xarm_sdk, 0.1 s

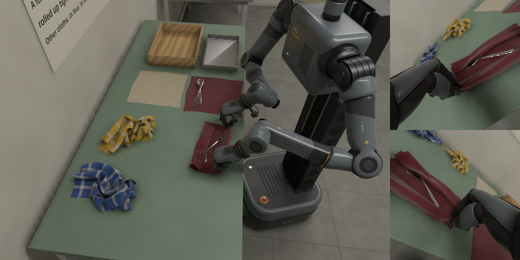R 394 26 38, 0 0 -100, 91 -41 0, 0, tips 16 37 124, 24 50 125, 6 48 125, -13 41 57. L 483 246 54, 0 0 -100, -93 38 0, 0, tips 16 -38 125, 24 -51 125, 6 -46 124, -14 -43 56. Base. Camera 729 864 963, -15 -66 -73, -98 21 1
right.set_servo_cartesian([394.5, 25.8, 38.4, 179.8, -0.3, 65.9])
right.set_gripper_position(0)
right.move_thumb(16.4, 37.1, 124.5)
right.move_index(23.7, 49.8, 124.7)
right.move_middle(5.6, 48.1, 125.4)
right.move_ring(-13.4, 41.2, 57.4)
left.set_servo_cartesian([483.0, 246.0, 54.0, -179.7, 0.0, -112.2])
left.set_gripper_position(0)
left.move_thumb(16.2, -38.0, 124.8)
left.move_index(23.8, -50.9, 125.0)
left.move_middle(5.6, -46.2, 123.8)
left.move_ring(-13.6, -42.8, 56.2)
base.move(0.0, 0.0, 0.0)

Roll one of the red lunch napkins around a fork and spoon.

right.set_servo_cartesian([398.8, 21.9, 47.3, 179.8, -0.3, 66.4])
right.move_thumb(20.4, 67.0, 111.5)
right.move_index(22.7, 35.3, 118.9)
right.move_middle(5.6, 34.4, 117.3)
right.move_ring(-13.4, 42.1, 56.9)
left.set_servo_cartesian([485.1, 245.7, 54.9, -179.8, 0.1, -112.2])
left.move_thumb(20.6, -69.0, 110.9)
left.move_index(22.9, -34.8, 118.3)
left.move_middle(5.6, -35.3, 116.6)
left.move_ring(-13.5, -42.8, 56.1)
